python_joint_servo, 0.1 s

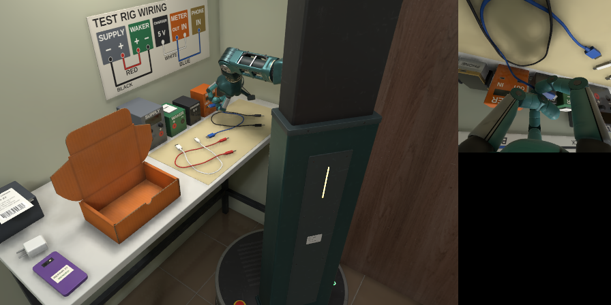R joints -36 -11 99 -35 -70 -64, 376 163 73, 34 39 -86, -49 85 19, 16, tips 0 29 105, 9 5 134, -8 5 134. Torso joints 817. Base. Camera -744 390 641, 80 -20 -57, -24 -97 -1
arm.servo_j([-0.628, -0.199, 1.734, -0.614, -1.218, -1.112])
arm.gripper.move(0.016)
arm.move_thumb(0.000, 0.029, 0.105)
arm.move_index(0.009, 0.005, 0.134)
arm.move_middle(-0.008, 0.005, 0.134)
torso.move(0.817)
base.move(0.000, 0.000, 0.000)

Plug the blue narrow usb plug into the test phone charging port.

arm.servo_j([-0.655, -0.245, 1.696, -0.777, -1.166, -0.732])
arm.gripper.move(0.001)
arm.move_index(-0.002, -0.001, 0.125)
arm.move_middle(0.003, -0.001, 0.124)
